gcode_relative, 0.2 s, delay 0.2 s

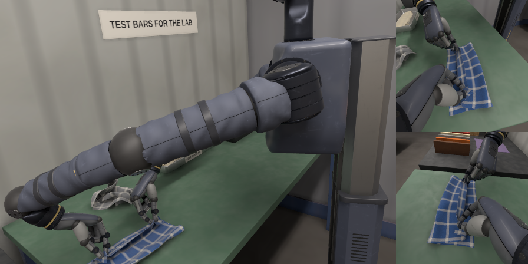R 448 164 41, -45 22 -86, 60 79 -11, 0, tips 16 49 123, 15 63 125, 7 45 63, -10 43 56, -22 42 51. L 525 329 41, -44 22 -87, 27 96 11, 0, tips 16 -48 123, 15 -62 125, 7 -45 63, -10 -43 56, -22 -42 51. Base. Camera 83 809 530, 29 -90 -31, -96 -28 -9

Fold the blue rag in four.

T1 G91 G1 X0.0 Y0.0 Z0.0 A0.0 B0.0 C0.0 S17.7
T1 M100 (thumb) -0.1 -11.2 -0.4
T1 M100 (index) -0.9 4.1 0.0
T1 M100 (middle) 0.0 -0.5 3.9
T1 M100 (ring) 0.1 -1.0 3.9
T1 M100 (little) 0.1 -1.3 2.8
T2 G91 G1 X0.0 Y0.0 Z0.0 A0.0 B0.0 C0.0 S17.4
T2 M100 (thumb) -0.3 10.3 0.5
T2 M100 (index) -0.9 -5.0 1.0
T2 M100 (middle) -0.9 0.6 3.7
T2 M100 (ring) 0.1 2.0 5.0
T2 M100 (little) -0.1 1.3 4.3
